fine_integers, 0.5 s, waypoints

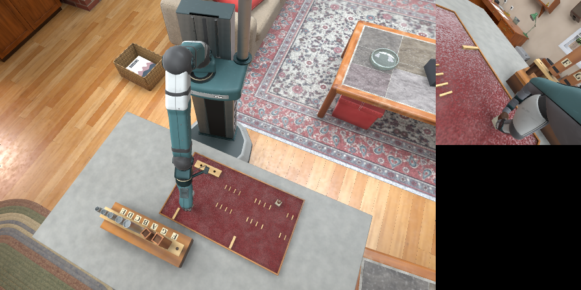R 636 96 51, 0 0 -100, 99 14 0, 4, tips 15 32 124, 16 59 125, 6 44 68. Base. Camera 861 331 1154, -42 -15 -89, -24 97 -5
63608,9624,5145,20600,23708,3,418,1530,3246,12422,1577,5921,12532,613,4406,6837,0,0,0

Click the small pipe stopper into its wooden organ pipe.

65995,8067,14279,21156,23353,91,0,1610,3922,12305,1660,5327,12361,616,4405,6550,-12,0,-3
